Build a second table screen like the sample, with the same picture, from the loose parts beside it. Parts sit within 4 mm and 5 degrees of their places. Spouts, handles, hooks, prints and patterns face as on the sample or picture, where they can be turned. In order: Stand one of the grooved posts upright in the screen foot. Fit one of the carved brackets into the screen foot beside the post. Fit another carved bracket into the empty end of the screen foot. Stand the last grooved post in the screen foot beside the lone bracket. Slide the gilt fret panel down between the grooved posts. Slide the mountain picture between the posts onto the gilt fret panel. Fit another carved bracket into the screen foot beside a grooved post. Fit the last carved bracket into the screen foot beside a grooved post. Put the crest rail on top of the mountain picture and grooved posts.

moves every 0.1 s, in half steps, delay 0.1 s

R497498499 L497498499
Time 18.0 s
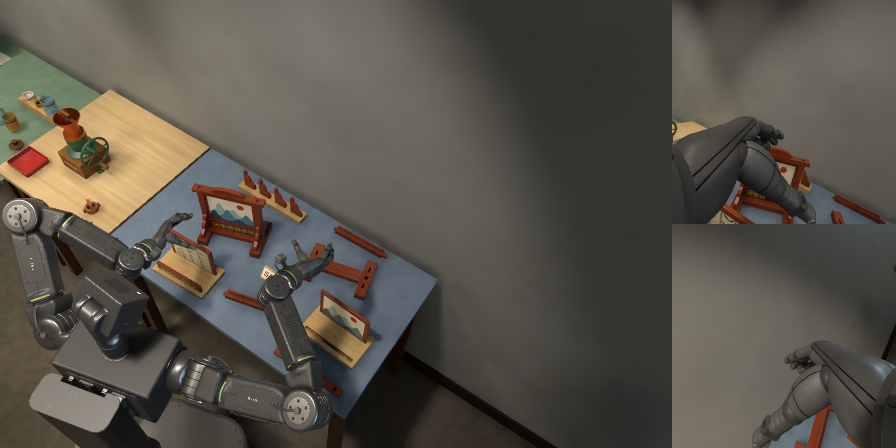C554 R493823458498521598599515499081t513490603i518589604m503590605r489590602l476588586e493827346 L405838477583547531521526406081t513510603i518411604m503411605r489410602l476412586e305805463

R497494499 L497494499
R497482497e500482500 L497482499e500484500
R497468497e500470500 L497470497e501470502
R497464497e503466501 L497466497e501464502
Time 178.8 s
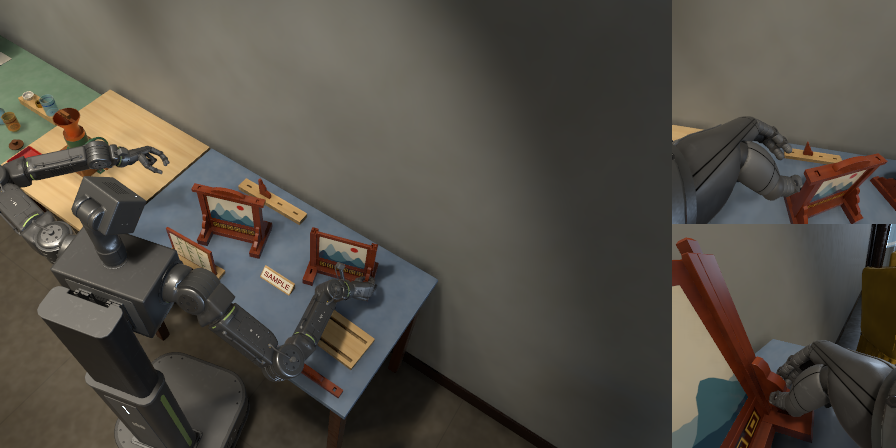C554 R539914485521563574595504469007t513528604i520547605m506548605r491535547l482535543e474874393 L368850549574564479476496403029t513481604i520440605m505440605r492466555l482467550e261826505

R500502500499500498500
R499504503
R499508503
R498510501499498498500
R499512498
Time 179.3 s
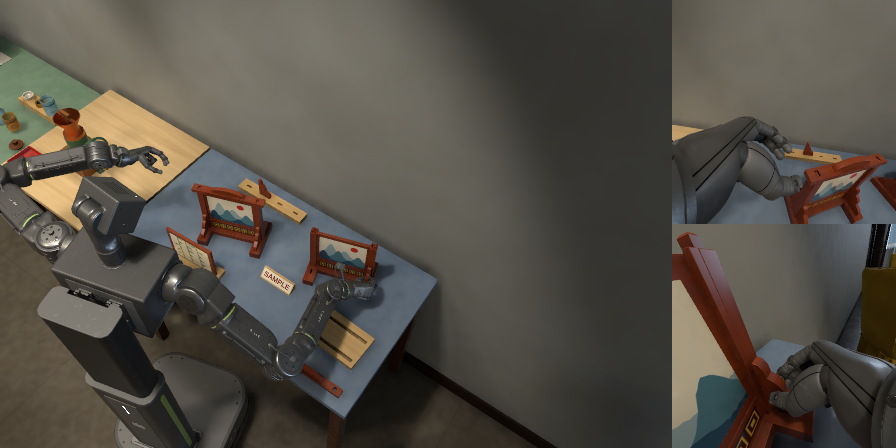C554 R539915485521564574595504469007t513528604i520547605m506548605r491535547l482535543e474875394 L368850549574564479476496403029t513481604i520440605m505440605r492466555l482467550e261826505

R499512498
R499510498
R497510499
hold
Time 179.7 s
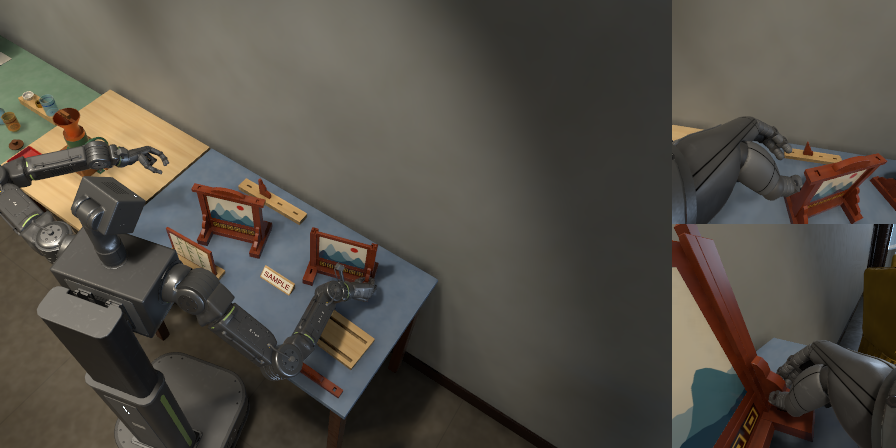C554 R539917485521563574595503470007t514528604i520547605m506548605r491535547l482535543e473875394 L368850549574564479476496403029t513481604i520440605m505440605r492466555l482467550e261826505

hold
hold
R499508498t502523490i497488495m499489494r500501500
R499512498498500501500t504535480i496482491m498483489l500500501
R499516498t505540475i495479489m498480487
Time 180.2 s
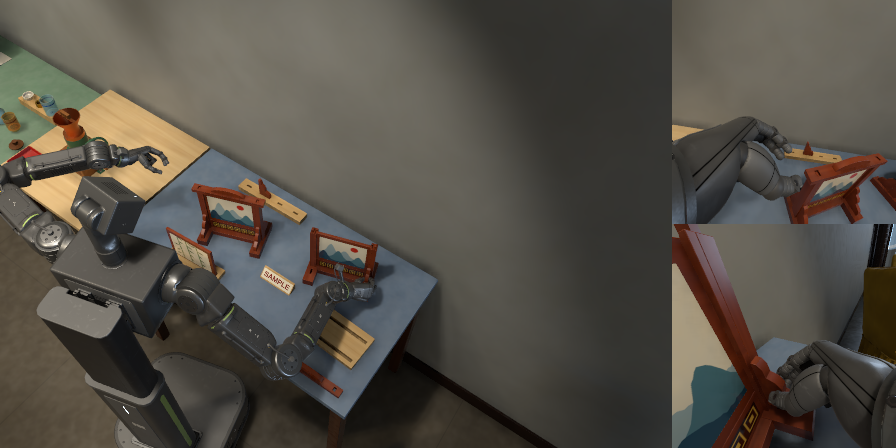C554 R539917486521563574595503470006t514528604i520547605m507548605r491536547l482535543e473876394 L368850549574564479476496403029t513481604i520440605m505440605r492466555l482467550e261826505

R499520498i495478489
R497524497497498503500i496478488
R497526497l500500499
R497528497
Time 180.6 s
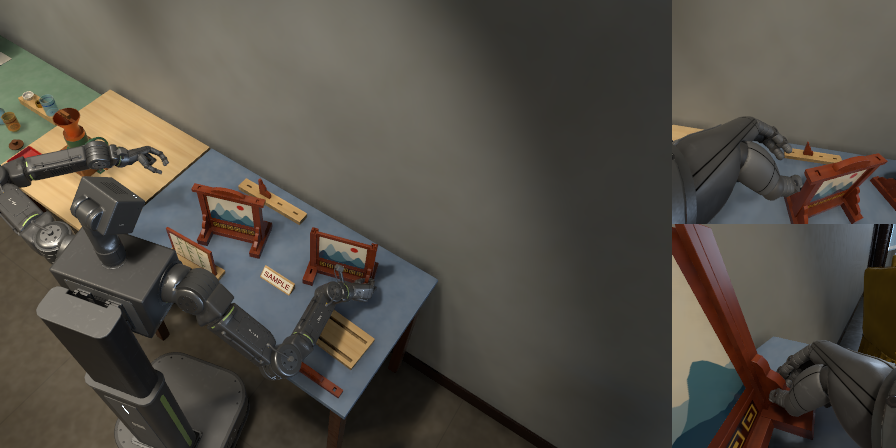C554 R539919486521564574596503471005t515530604i520548605m505548605r491536547l481535543e473876395 L368850549574564479476496403029t513481604i520440605m505440605r492466555l482467550e261826505

R497530497
R497530497e500504504
R497530497497498503500e500502504
R497530497e500504504
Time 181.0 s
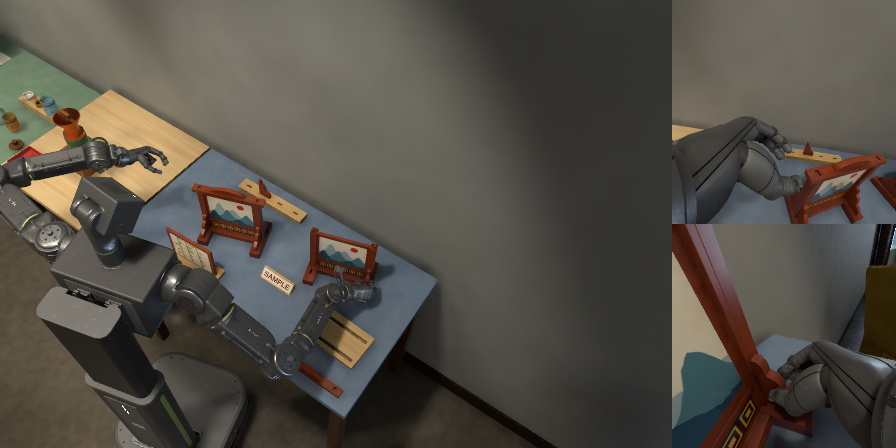C554 R539920486521564574596502471005t516530604i520548605m505548605r491536547l481535542e473876395 L368850548574564479476496403029t513481604i520440605m505440605r492466555l482467550e261826505

Re497506503
R497522499
R497516499
R498508501
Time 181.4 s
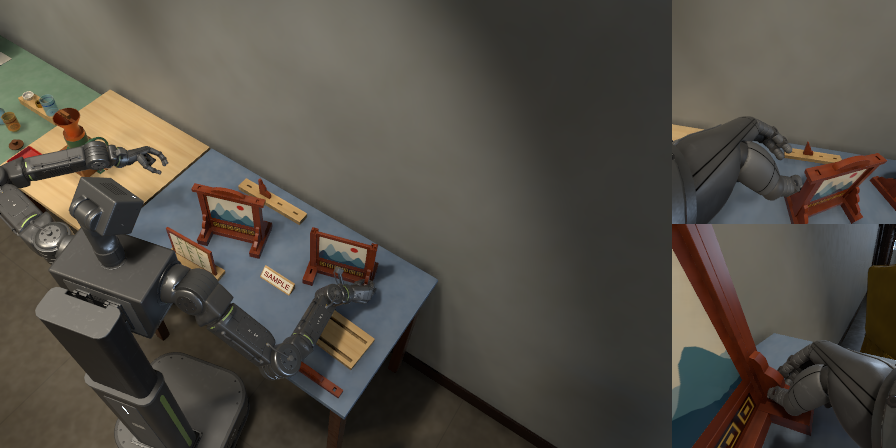C554 R539921485520564574596502472005t518530603i520548605m505548605r491536547l481535542e473876395 L368850548574564479476496403029t513481604i520440605m505440605r492466555l482467550e261826505

R498502501
R498502501
hold
hold
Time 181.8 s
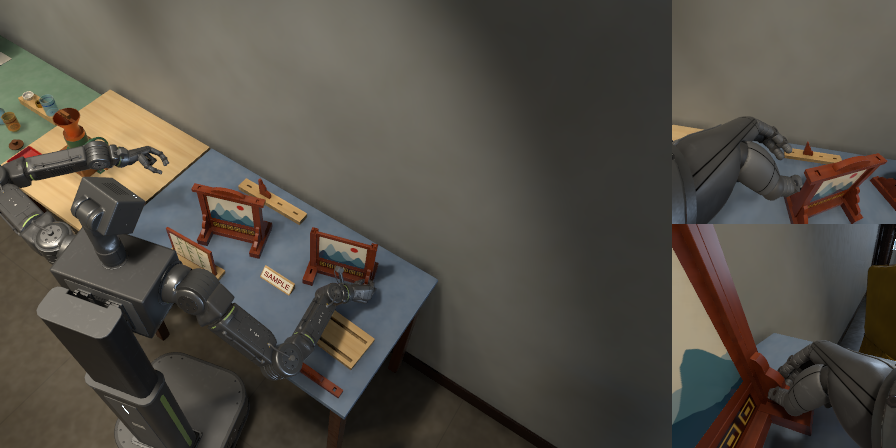C554 R539920486519565574596503472005t517530604i520548605m504548605r491536547l481535542e473876395 L368850549574564479476496403029t513481604i520440605m505440605r492466555l482467550e261826505

hold
R497504499t501522490i498488495m500489494
R497502499t501500500i500499500m500499500
R497500499t500499500i500501500m500501500
R498498501t500498500i499501500m500501500
Ri499502499m500501499
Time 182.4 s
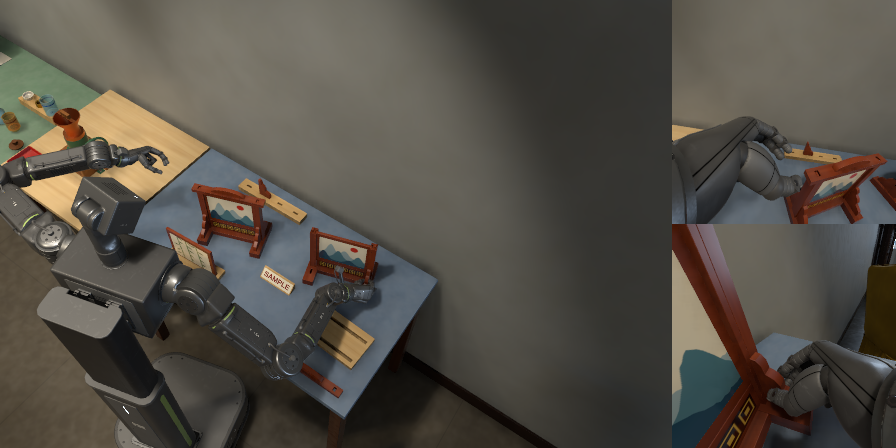C554 R539920486519565574596503472010t517528604i520550606m505550606r491536547l481535542e473876395 L368850549574564479476496403029t513481604i520440605m505440605r492466555l482467550e261826505

R497496499t499498500i500502500m500502500
R497492497t498492500i500509500m500509500r500498502l501499503
R498488496t497490500i500510500m500512500r500498503
R498476494m500508500r500498505l501499505
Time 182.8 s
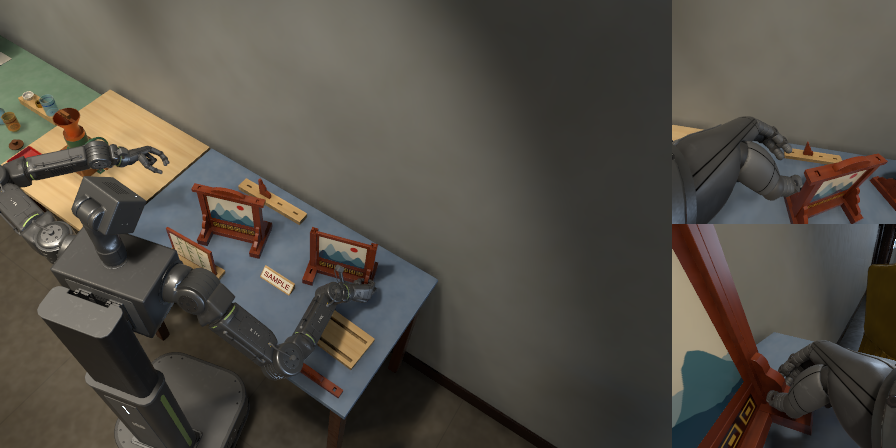C554 R538920486519565573596504472020t516523604i520556606m505556605r491535548l481534544e474875394 L368850549574564479476496403029t513481604i520440605m505440605r492466555l482467550e261826505

R497462493t498496501r500500504l500499503
R495442489m501500500r500500503e518464477
R492424486502500504500t499500500l500500501e521454472
R481410482505502507500t499500500r500500502l501500501e519446464
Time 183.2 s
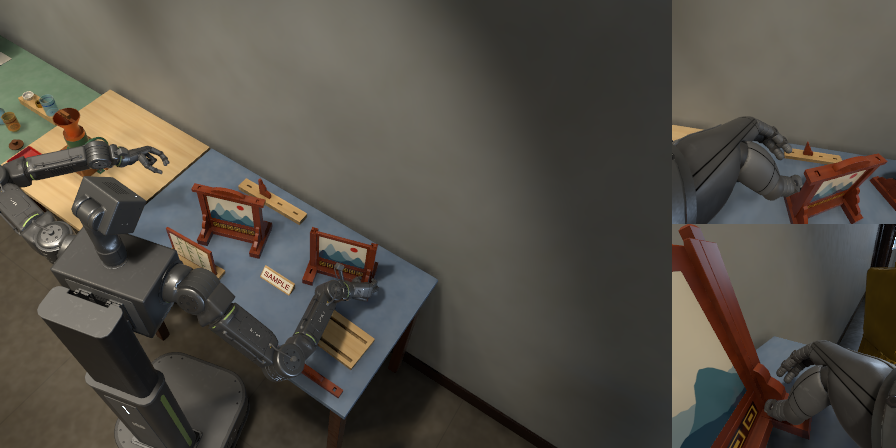C554 R538913484519565573596504472032t514517605i520561605m505561605r491534553l481533547e476870391 L368850549574564479476496403029t513481604i520440605m505440605r492466555l482467550e261826505

R474400479507502512500l501500501
R463392474511502517500r500500502l500500501
R456384473513500521500l500500501
R448382474514498522500l500500501e488470455
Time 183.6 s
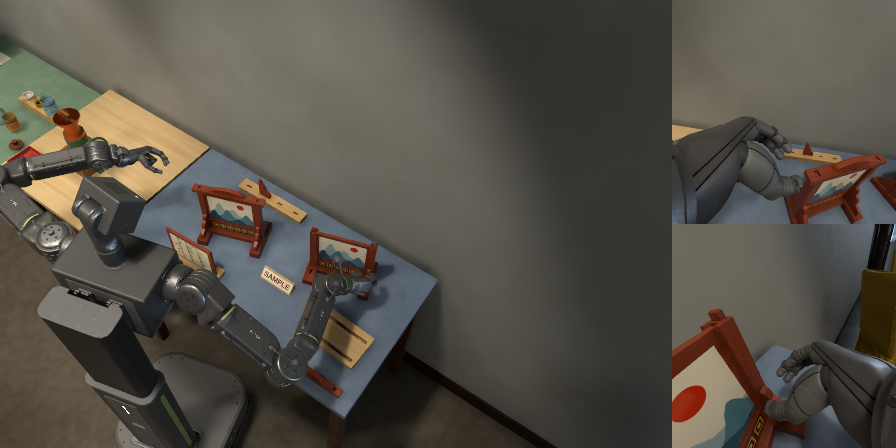C554 R534896481515563576595512471032t513517605i520561605m506561605r491534555l482533549e476862383 L369850549574564479476496403029t513481604i520440605m505440605r492466555l482467550e261826505

R444382480515496520500e489476463
R439388493513490516500e494478475
R438394507511482511500
R442400527507474501500
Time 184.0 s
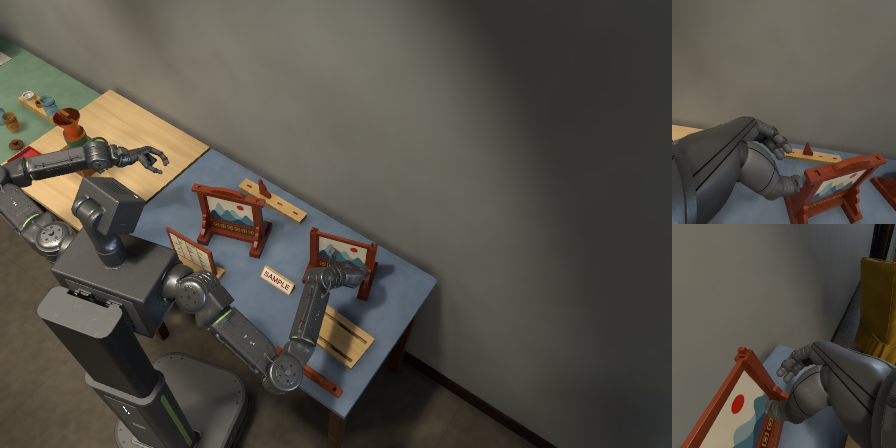C554 R524876479506558581594525475032t513517605i520562605m506561605r491534555l482533549e475858378 L368850549574564479476496403029t513481604i520440605m505440605r492466555l482467550e261826505

R452406540502470490500
R469412555497468482500
R484420559492468475500
R496428558489472474500
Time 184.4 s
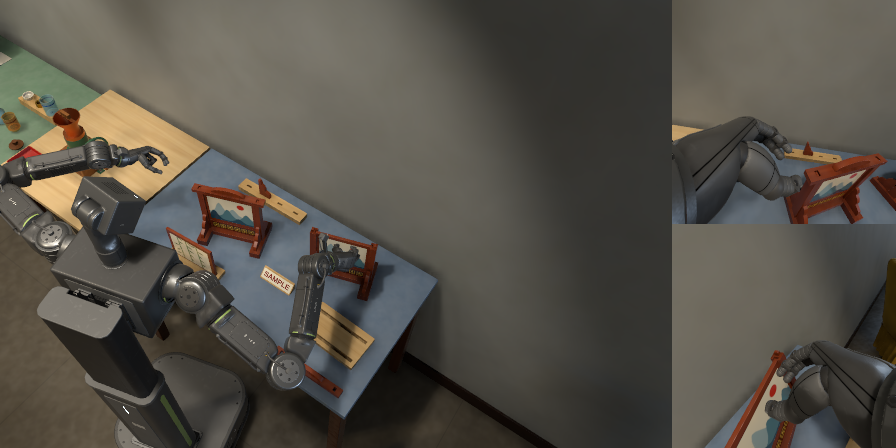C554 R516861486495558581598519492032t513517605i520562605m506561605r491534555l482533549e481852382 L368850549574564479476496403029t513481604i520440605m505440605r492466555l482467550e261826505

R502436551489476474500
R504450540491482480500
R503464527496488484500
R502480514
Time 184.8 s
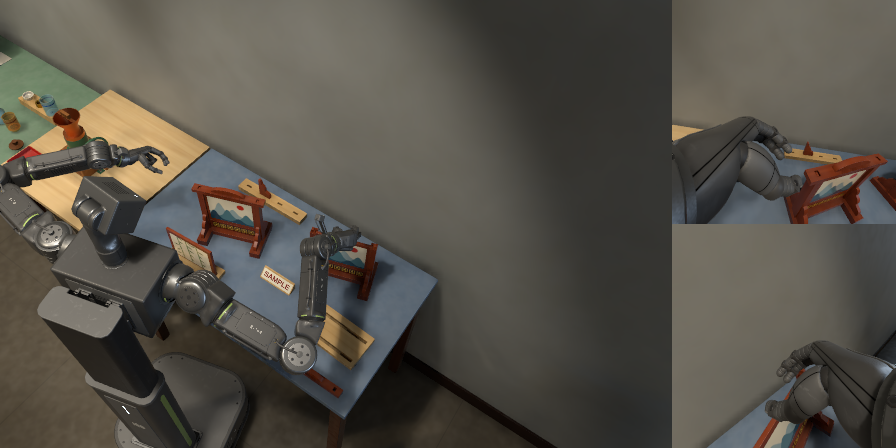C554 R517851495493564577600506504032t513517605i520562605m506561605r491534555l482533549e487845388 L369850549574564479476496403029t513481604i520440605m505440605r492466555l482467550e261826505

Re506484504
hold
R499498498500500500500
hold
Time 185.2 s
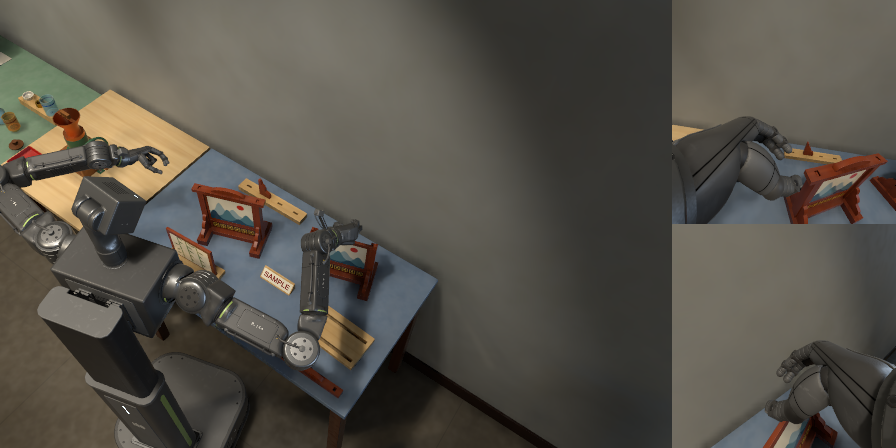C554 R517850496493564576600503506032t513517605i520562605m506561605r491534555l482533549e487843389 L368850549574564479476496403029t513481604i520440605m505440605r492466555l482467550e261826505

hold
B499500505
B498500518
R497498497 B496500536
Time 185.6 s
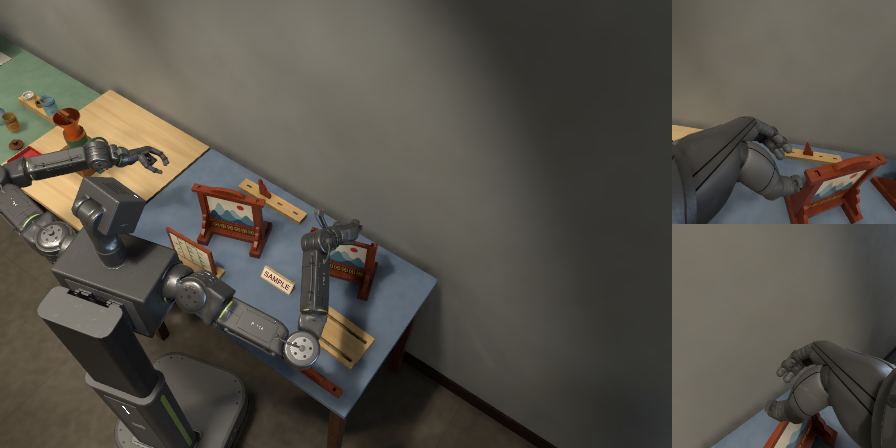C554 R517850497492564576600504507032t513517605i520562605m506561605r491534555l482533549e488843391 L367850549574564480477496403029t513481604i520440605m505440605r492466555l482467550e259826503

B495500551
B494500559
B494501559
B494501552
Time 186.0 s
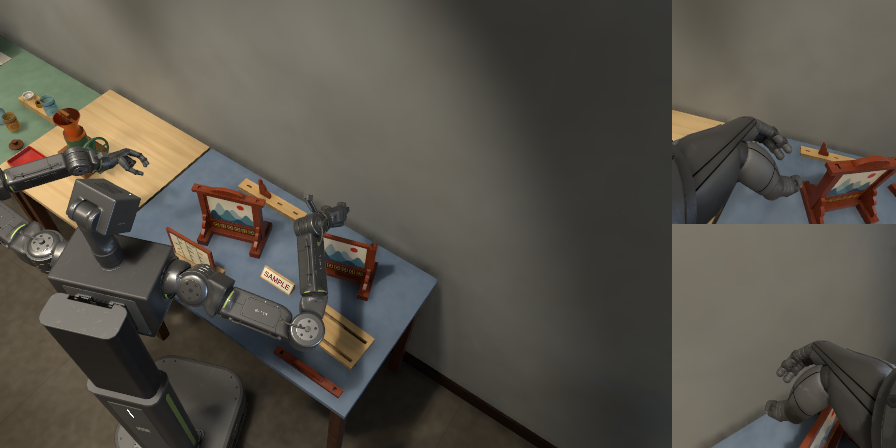C554 R502850518481564574597503522032t513517605i520562605m506561605r491534555l482533549e491843410 L347850545576564491492496400029t513481604i520440605m505440605r492466555l482467550e246826482

B496500538
B498500520
hold
hold
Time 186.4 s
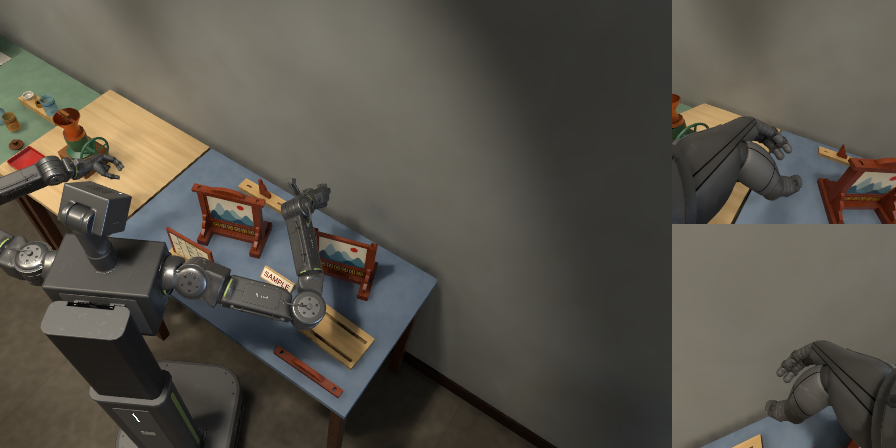C554 R491849529474564572595503532032t513517605i520562605m506561605r491534555l482533549e491843418 L334850541577564499502496400029t513481604i520440605m505440605r492466555l482467550e242826472

hold
hold
hold
R498500496 L498500496
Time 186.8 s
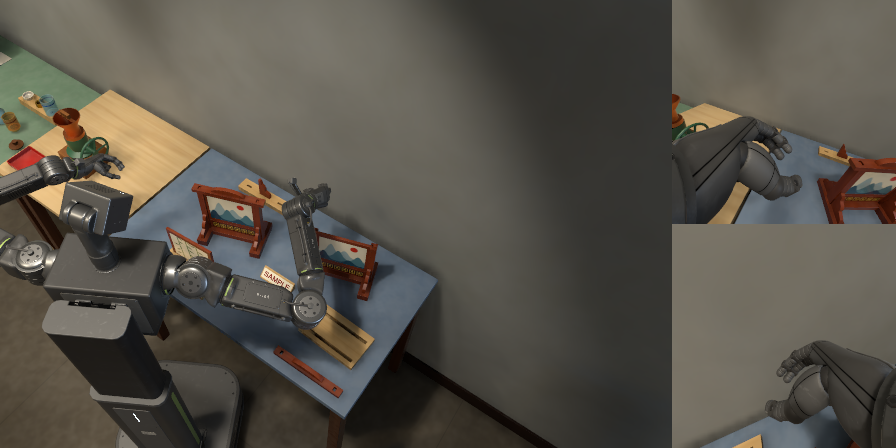C554 R492850529474564572595503531032t513517605i520562605m506561605r491534555l482533549e491843418 L335850542577564499502496400029t513481604i520440605m505440605r492466555l482467550e242826472

R499510498e501510502 L499512498e501512502
R499528498e501528502 L499528498e501530502
R499546498e501546502 L499546498e501548502
R499560498e500556500 L499560498e501558502
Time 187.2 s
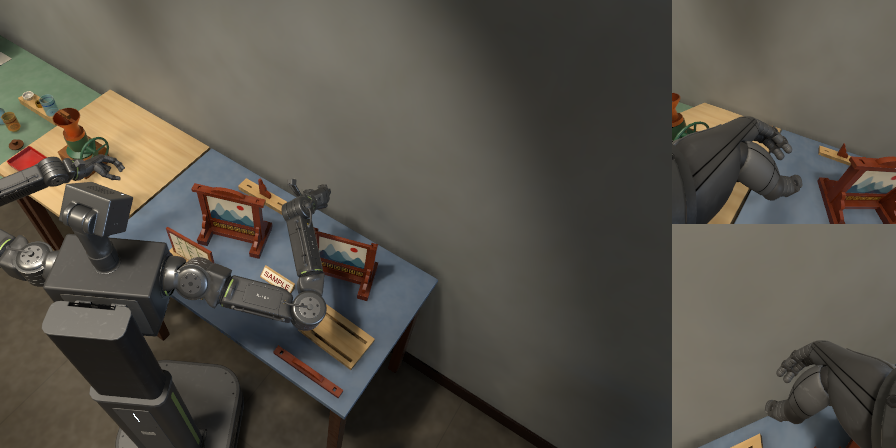C554 R492853529474564572595503531032t513517605i520562605m506561605r491534555l482533549e491847418 L335853542577564499502496400029t513481604i520440605m505440605r492466555l482467550e242830472

R499566498e499560498 L499568498e501560502
R499562498e500558500 L499564498e501558502
R499558498e500556500 L499558498e500558500
R498550496e501554502 L499550498e500554500
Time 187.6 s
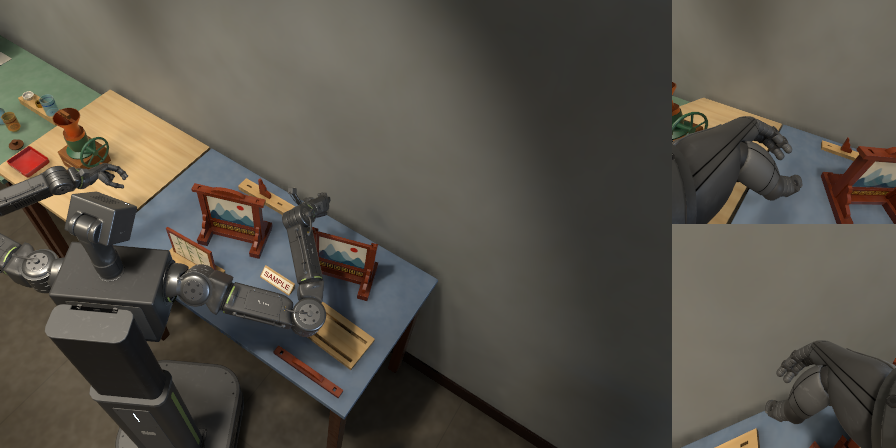C554 R492864529474564572595503531032t513517605i520562605m506561605r491534555l482533549e491857417 L335864542577564499502496400029t513481604i520440605m505440605r492466555l482467550e242840472

R498536496e502546504 L498536496e501546502
hold
hold
L499500498
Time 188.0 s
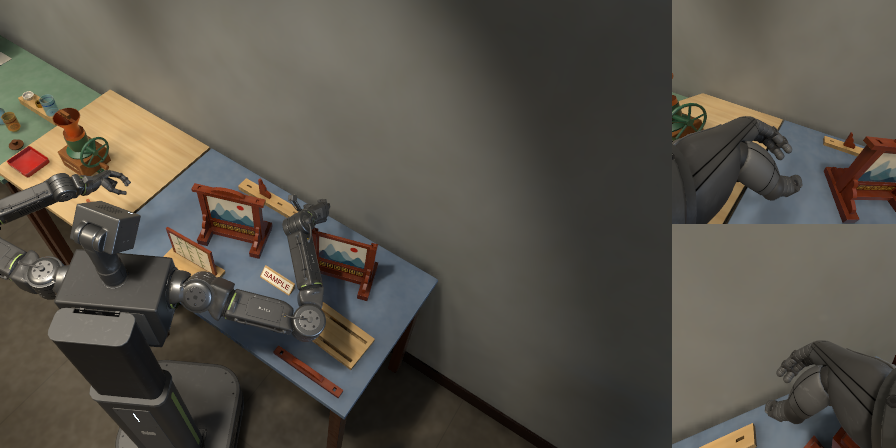C554 R492869529474564572595504531032t513517605i520562605m506561605r491534555l482533549e491863418 L335869542577564499502496400029t513481604i520440605m505440605r492466555l482467550e242846472

hold
hold
R500498504504498498500
R502498510508494499500
R505496522514488496500
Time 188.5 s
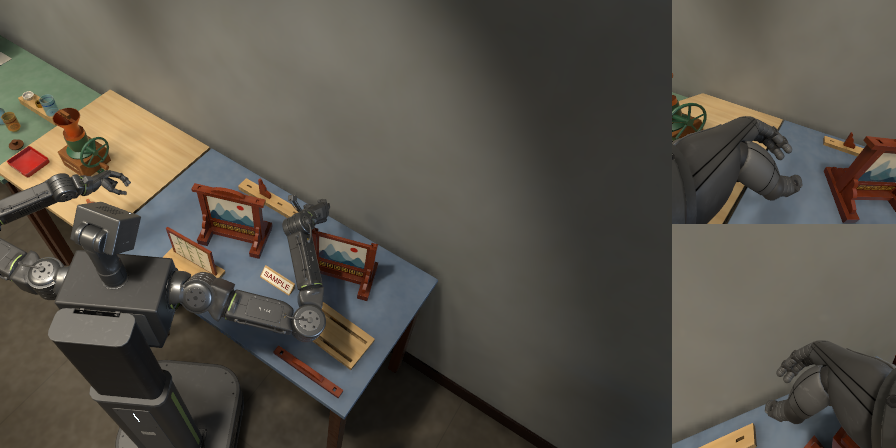C554 R492869529474564572595503532032t513517605i520562605m506561605r491534555l482533549e491863418 L335870542577564499502496400029t513481604i520440605m505440605r492466555l482467550e242846472

R506494530522482495500
R505490542527478493500
R502488547533474490500
R495484550537472489500
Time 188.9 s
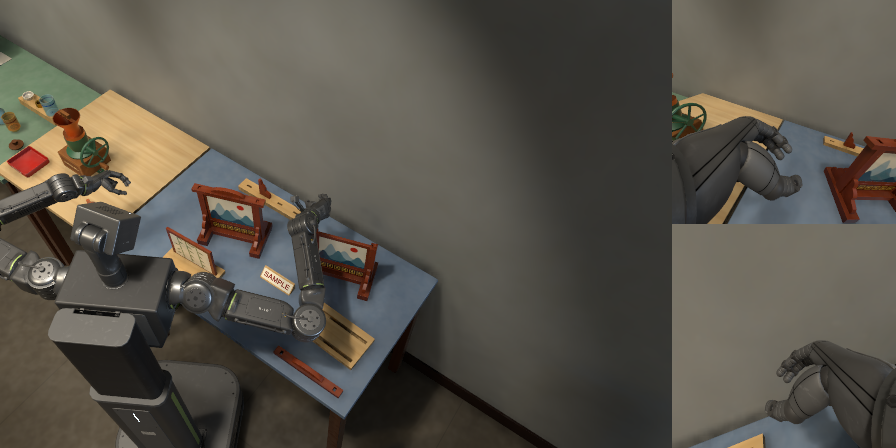C554 R493868535468556577591495542032t513517605i520562605m506561605r491534555l482533549e491863419 L335870542577564499502496400029t513481604i520440605m505440605r492466555l482467550e242846472

R486480549538472486500
R475474548539472485500
R461470547539472485500
R444464543538472486500
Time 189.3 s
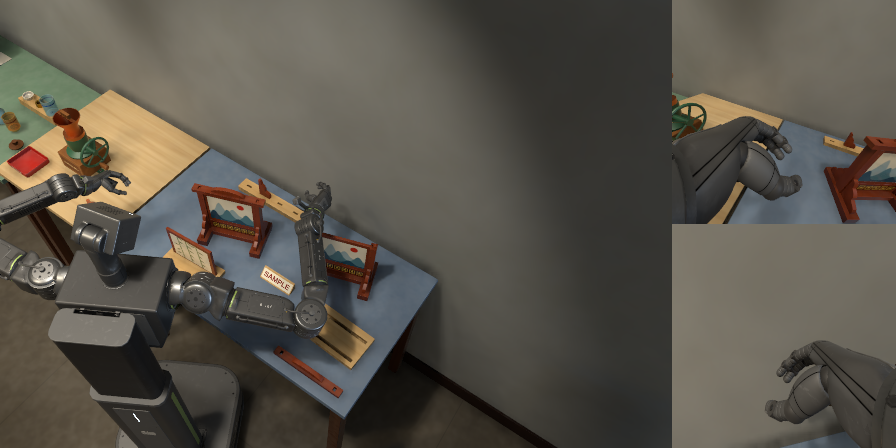C554 R490864544459542581582478553032t513517605i520562605m506561605r491534555l482533549e492862423 L335870542577564499502496400029t513481604i520440605m505440605r492466555l482467550e242846472

R430456540536470487500
R413450537532470489500
R401446533528468490500
R388444528523468492500
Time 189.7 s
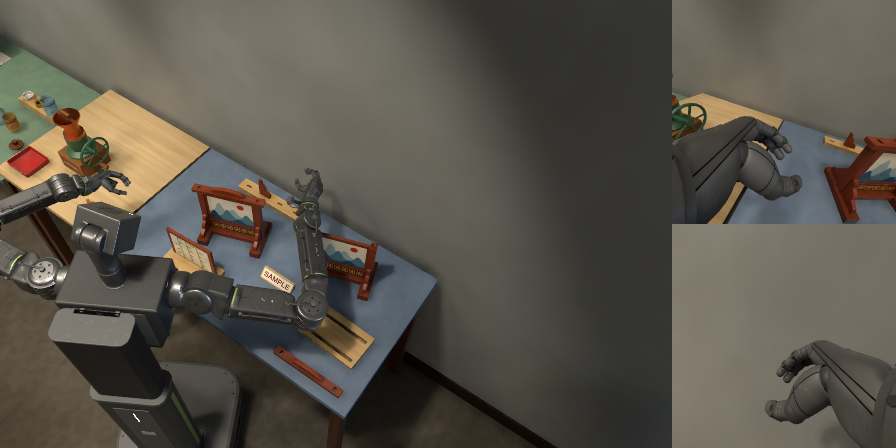C554 R478857552448529580570461560032t513517605i520562605m506561605r491534555l482533550e492864430 L335870542577564499502496400029t513481604i520440605m505440605r492466555l482467550e242846472

R380446525517468493500
R375454523508470494500
R378466524498472496500
R389488530484476498500
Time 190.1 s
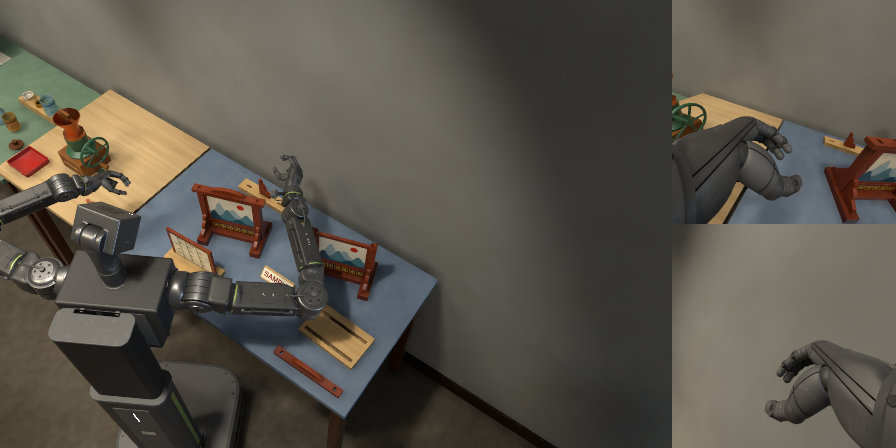C554 R458849557435525572557453568032t513517605i520562605m506561605r491534555l482533550e492863440 L335870542577564499502496400029t513481604i520440605m505440605r492466555l482467550e242846472

R405510538474478500500
R431538547463484500500
R454560554458490503500
R475580558453496502500
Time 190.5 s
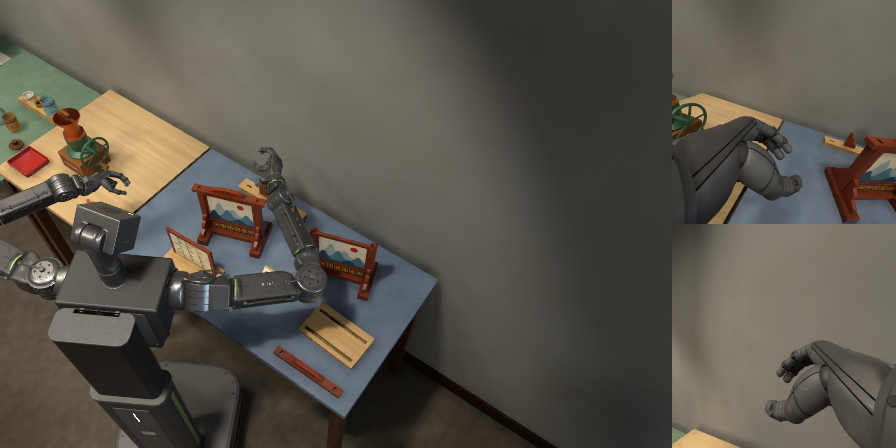C554 R443852564427534559548464580032t513517605i520562605m506561605r491534555l482533550e490858452 L335870542577564499502496400029t513481604i520440605m505440605r492466555l482467550e242846472

R490594563453500502500e476494571
R504606561451504501500e472502568
R512612558452506501500
R518618553451506501500
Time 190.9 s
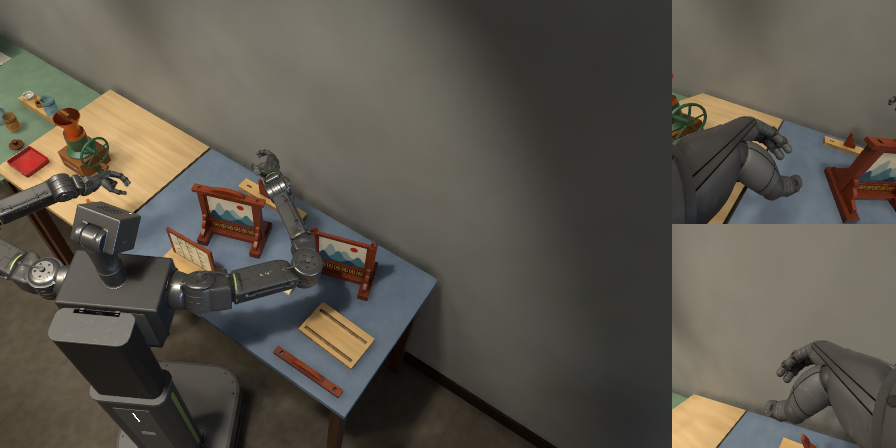C554 R442868575426547548549488586032t513517605i520562605m506561605r491534555l482533550e486859463 L335870542577564499502496400029t513481604i520440605m505440605r492466555l482467550e242846472

R520622546452508501500
R519622540455508502500
R516618532459508500500
R510604524468506501500
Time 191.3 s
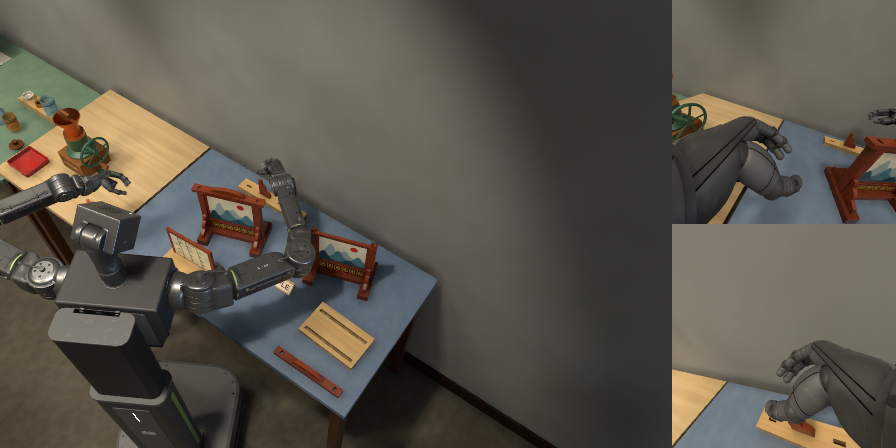C554 R445890583427558536552513584032t513517605i520562605m506561605r491534555l482533550e480863474 L335870542577564499502496400029t513481604i520440605m505440605r492466555l482467550e242846472

R504586516478504499500
R501560508487502499500
R499538503
R498518501497502499500
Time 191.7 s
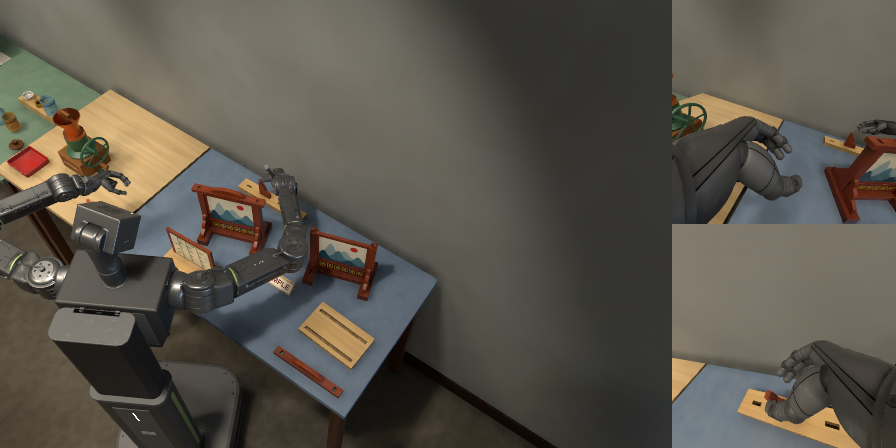C554 R446904585427562530553524581032t513517605i520562605m506561605r491534555l482533550e475867478 L335870542577564499502496400029t513481604i520440605m505440605r492466555l482467550e242846472

hold
hold
hold
R498506496
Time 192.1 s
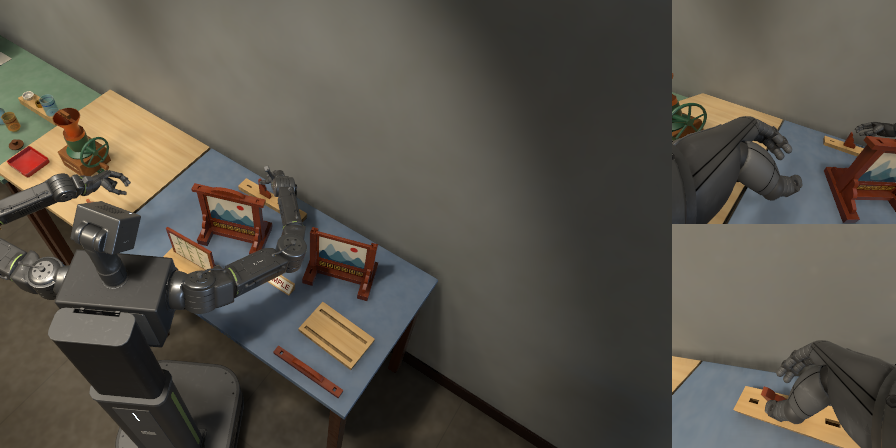C554 R446905586428562530554524580032t513517605i520562605m506561605r491534555l482533550e475867478 L335870542577564499502496400029t513481604i520440605m505440605r492466555l482467550e242846472

R497514497
R496528500e492506506
R494538501
R492546501
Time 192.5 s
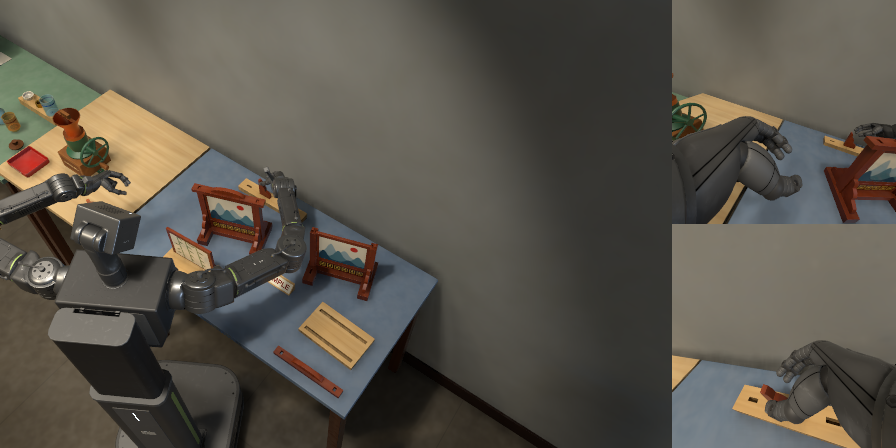C554 R445909586428562530554524581032t513517605i520562605m506561605r491534555l482533550e474868479 L335870542577564499502496400029t513481604i520440605m505440605r492466555l482467550e242846472

R494550501
R494548501
R494540501
R495530498
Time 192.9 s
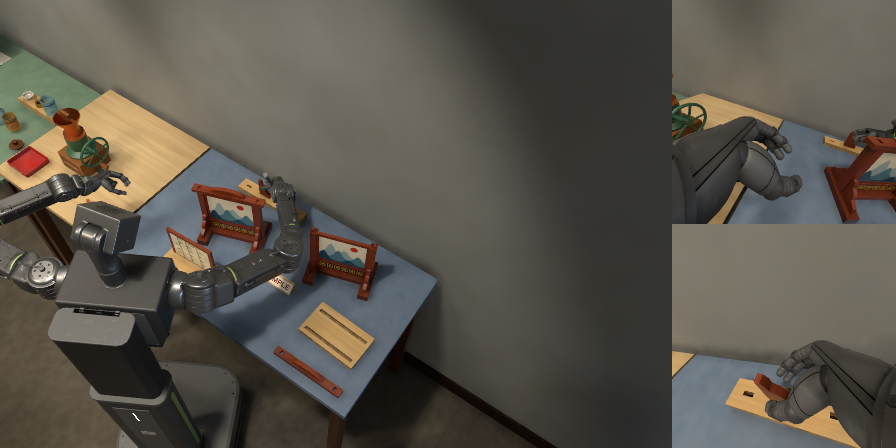C554 R444917586428562530554524581032t513517605i520562605m506561605r491534555l482533550e472872480 L335870542577564499502496400029t513481604i520440605m505440605r492466555l482467550e242846472

R495520498
hold
R499502498
hold
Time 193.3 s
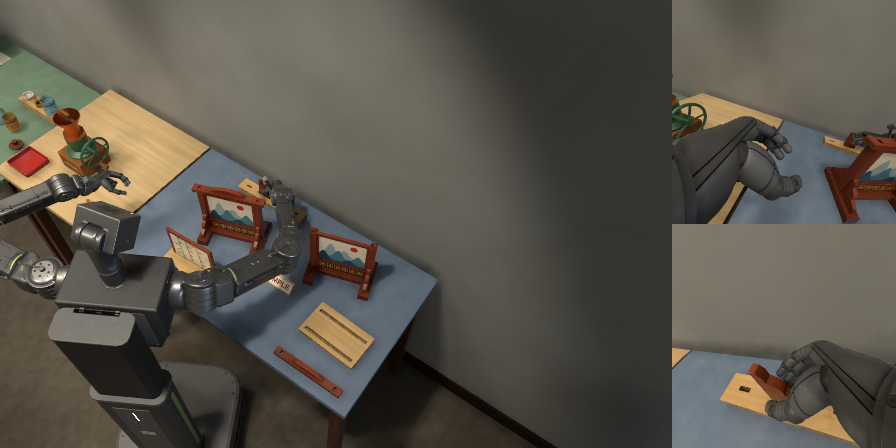C554 R443920586428562530554524581032t513517605i520562605m506561605r491534555l482533550e471873480 L335870542577564499502496400029t513481604i520440605m505440605r492466555l482467550e242846472

hold
Rt500503500i500497500m500497500
Rt500505500i500495500m500495500
Rt500505500i500495500m500495500
Rt500505500i500495500m500495500
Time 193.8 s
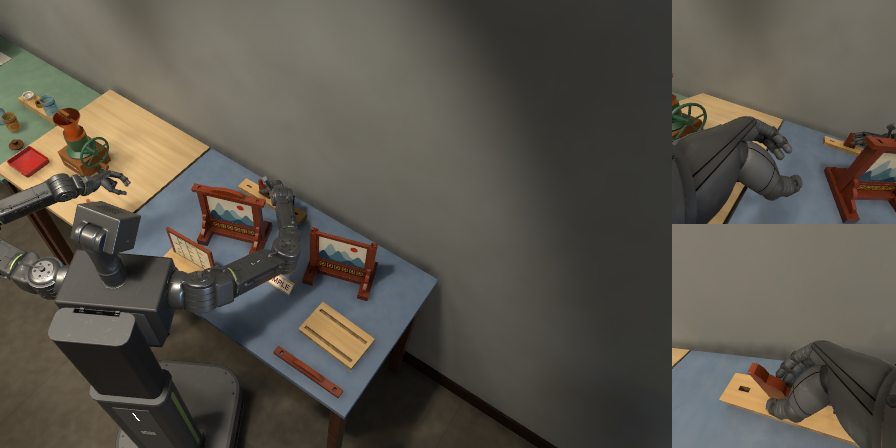C554 R444920587428562530554524580023t513521605i520557605m506557605r491534555l482533550e471873481 L335870542577564499502496400029t513481604i520440605m505440605r492466555l482467550e242846472

Rt500505500i500495500m500495500
Ri500495500m500495500
Rt500505500i500495500m500495500
Rt500505500i500495500m500495500
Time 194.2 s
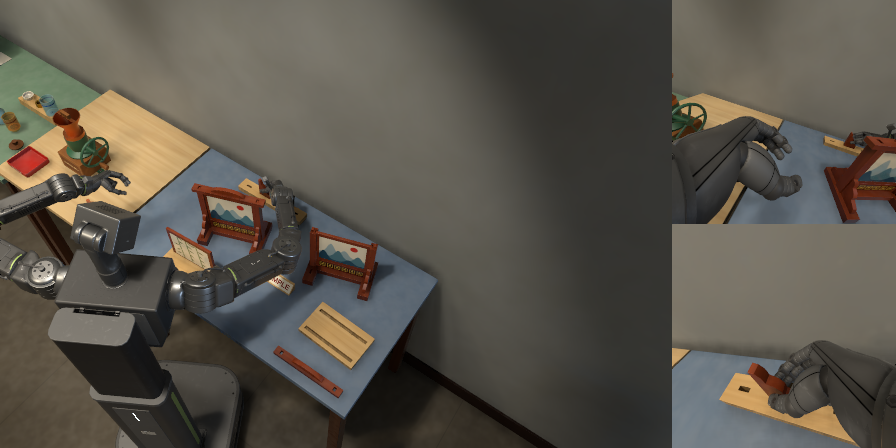C554 R444920587428562530554524580013t513526605i520552606m506552605r491534555l482533550e471873480 L335870542577564499502496400029t513481604i520440605m505440605r492466555l482467550e242846472

Rt500505500i500494500
Rt500500499i500494500m500500499
Rt500503499i500498500m499497499
Rt500511497i499497498m499494498r500500499
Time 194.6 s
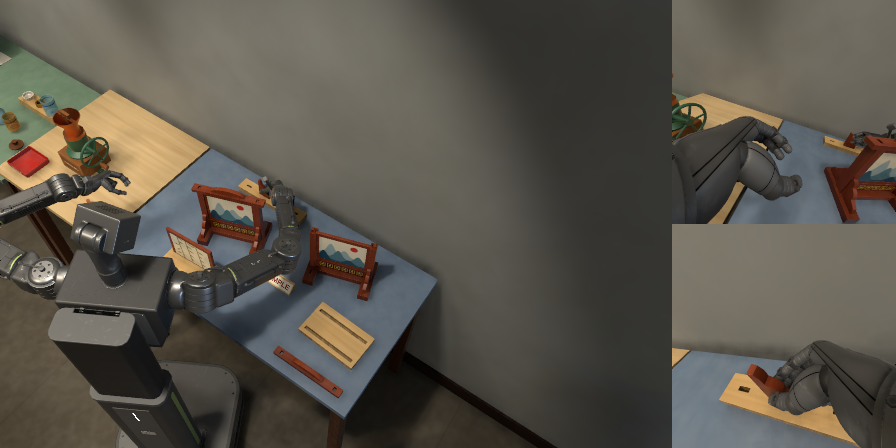C554 R444920587428562530554524580011t513526605i520547606m506551606r491534555l482533550e471873480 L335870542577564499502496400029t513481604i520440605m505440605r492466555l482467550e242846472

Rt502519494i499494497m499491497r500500497l501500498
Rt502523492i498491496m499489495
hold
R499492498r500500498l501500498
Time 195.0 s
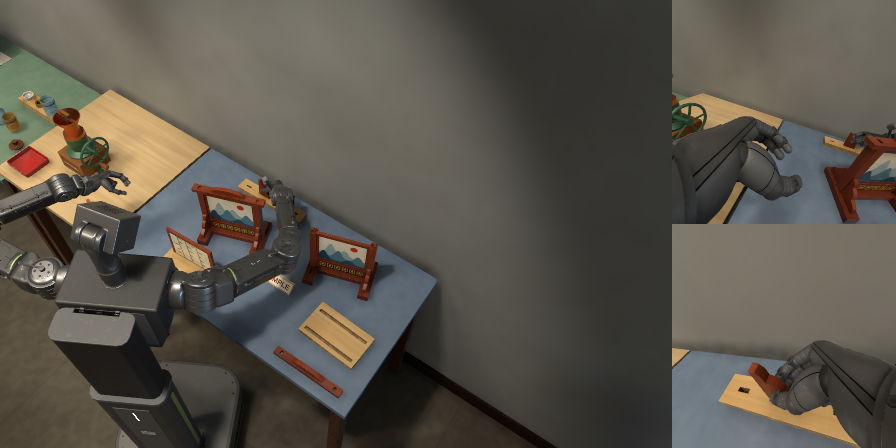C554 R444920587428562530554524580007t513529605i520548605m505550606r492534553l482533548e471873480 L335870542577564499502496400029t513481604i520440605m505440605r492466555l482467550e242846472

R499486498t502520492i498490496r500500498
R499468498r500500498l500500498
R498452496
R498448496r500500498l500500498
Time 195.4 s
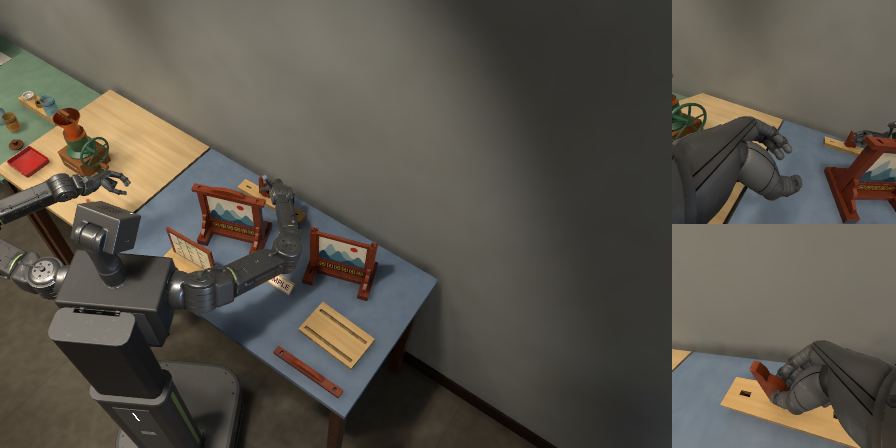C554 R444916587428562530554524580007t513529605i519548606m504550606r492534551l482533546e472871480 L335870542577564499502496400029t513481604i520440605m505440605r492466555l482467550e242846472

R498454496
R501470497
Rr500501498l500501499
hold
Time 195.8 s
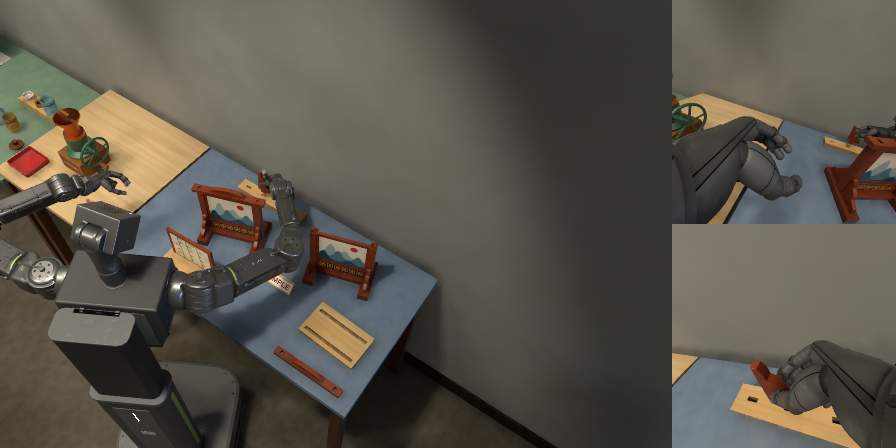C554 R444911586428562530554524580007t513529605i519548606m504550606r492534549l482533544e473869480 L335870542577564499502496400029t513481604i520440605m505440605r492466555l482467550e242846472

hold
R499496498
R499490498e497488503 L499492498e501496502
R499480498e497476503 L499480498e501484502
R499466498e499464503 L499466498e501468502
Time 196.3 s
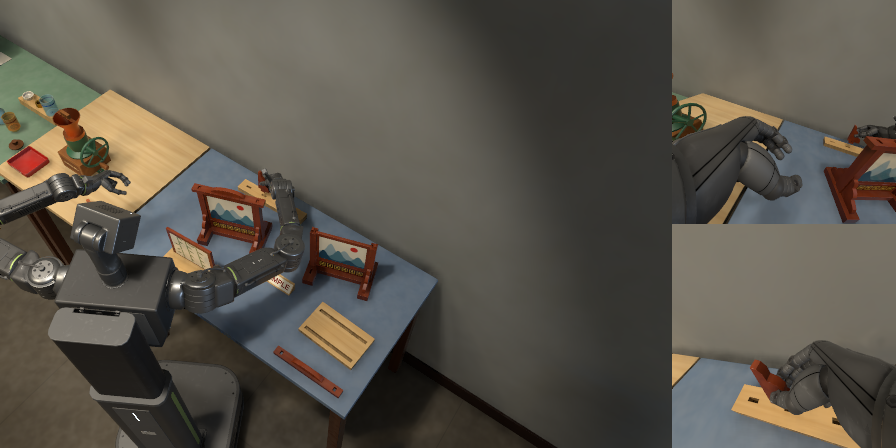C554 R444909587428562530554524580007t513529605i519548606m504550606r492535548l482534544e473867480 L335868542577564499502496400029t513481604i520440605m505440605r492466555l482467550e242845472

R501452497e499456503 L500452496e501458502
R501438497e501448502 L500438496e502448504
R499438498e499448503 L501438497e502448504
R498446496e499452503 L499446498e502450504
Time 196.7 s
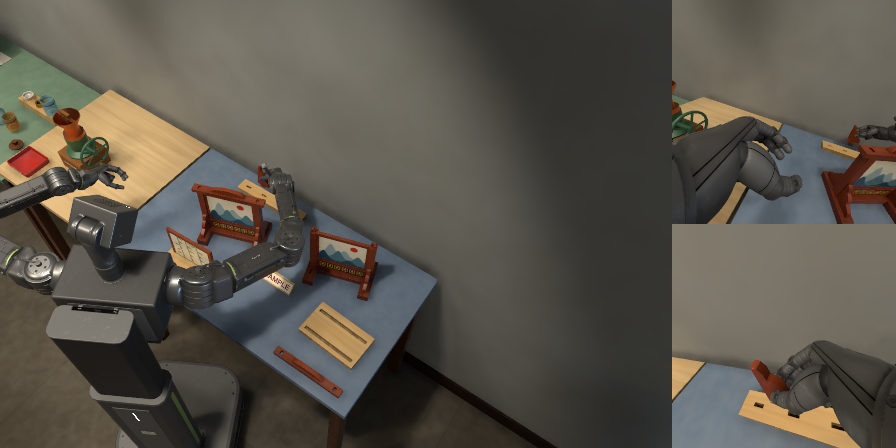C554 R444900587428562530554524580007t513529605i519548606m504550606r492535548l482534543e474859480 L335859542577564499502496400029t513481604i520440605m505440605r492466555l482467550e242837472

R498452496e496456502 L499454498e502456504
R499448498e496452502 L499448498e501450502
R499444498e497448503 L499446498e501448502
R499446498e497450503 L501448497e502448504
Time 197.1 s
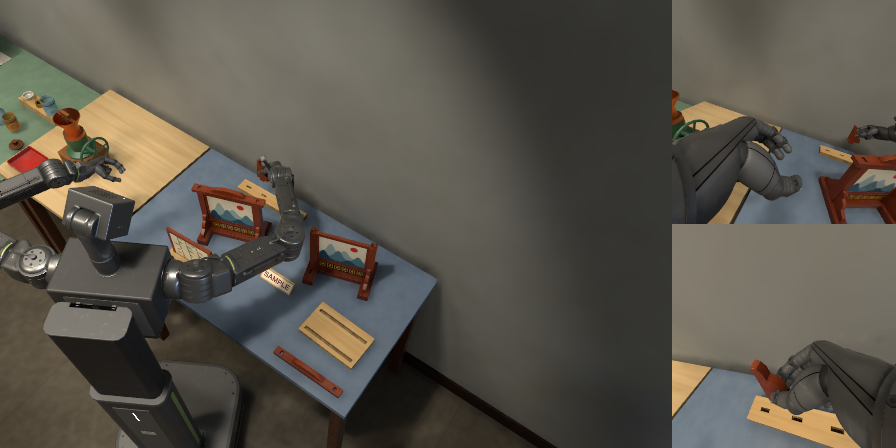C554 R444892587428562530554524580007t513529605i519548606m504550606r492535548l482534543e474851480 L335851542577564499502496400029t513481604i520440605m505440605r492466555l482467550e242829472

R500450496e497452503 L501452497e502452504
R500448496e496450502 L501448497e502450504
R501446497e497446503 L499444498e501446502
R499446498e497448503 L498446496e501446502
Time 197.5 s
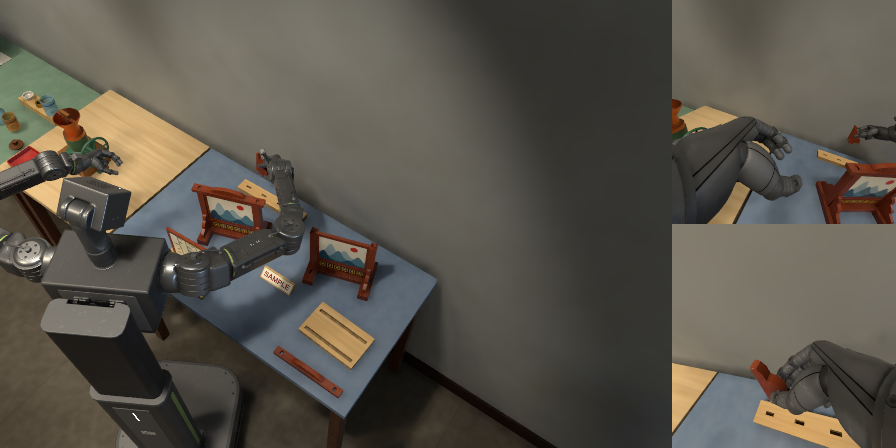C554 R444883586428562530554524580007t513529605i519548606m504550606r492535548l482534543e474842480 L335842542577564499502496400029t513481604i520440605m505440605r492466555l482467550e242820472

R499448498t501519493r500501499l500501499e497450503 L498450496e501450502
R498450496e497452503 L501452497e502452504
R499450498e497452503 L501452497e502450504
R499456498e496456502 L501456497e502454504
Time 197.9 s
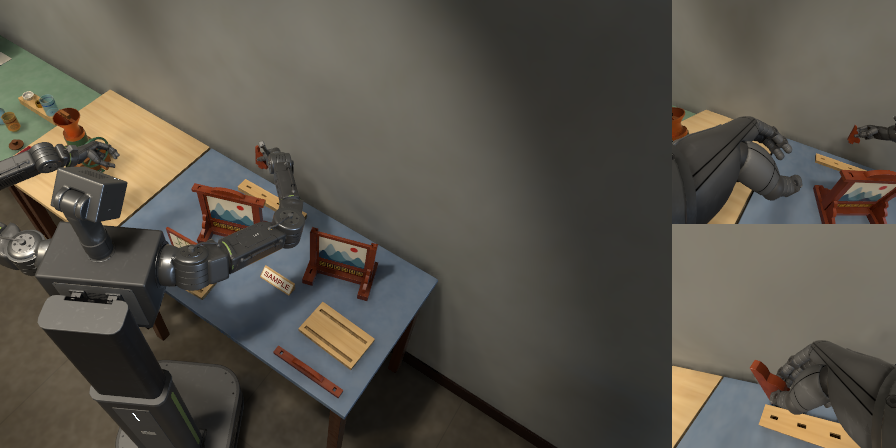C554 R444875587428562530554524580007t512529605i519548606m504550606r492535547l482535543e474833480 L335834542577564499502496400029t513481604i520440605m505440605r492466555l482467550e242811472

R501466497e494462502 L499466498e501458502
hold
hold
hold
